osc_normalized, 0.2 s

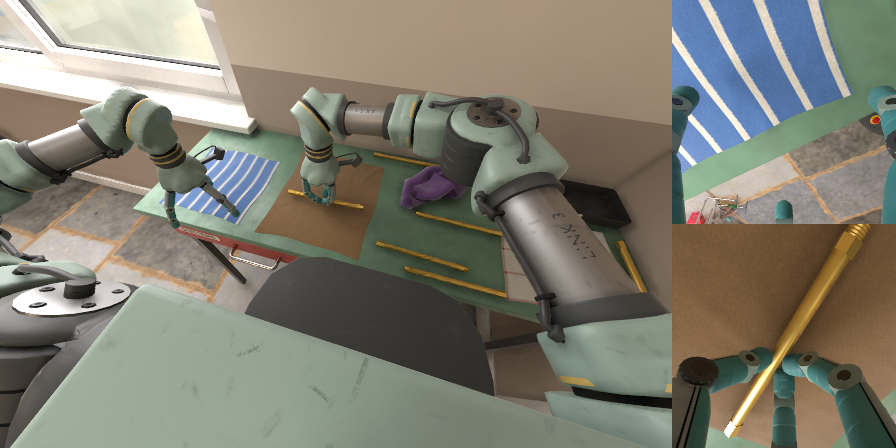R 468 171 771, -1 -1 -100, -100 2 1, 7, tips 0 -20 146, 6 4 146, -6 4 146. L 347 446 790, 0 0 -100, 0 -100 0, 142, tips 0 82 147, 71 -41 147, -71 -41 147. Base. Head 16 56. Camera 93 24 1247, 53 15 -83, 28 -96 0

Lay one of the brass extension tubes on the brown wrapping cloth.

[-0.002, 0.001, -0.048, 0.000, 0.000, 0.000, 1.00, 0.000, 0.000, 0.000, 0.000, 0.000, 0.000, 0.000, 0.000, 0.000, 0.000, 0.000, 0.000, 0.000, 0.000, 0.000, -1.00, 0.000, 0.000, 0.000, 0.000, 0.000, 0.000, 0.000, 0.000, 0.000, 0.000, 0.000, 0.000, 0.000, 0.000]
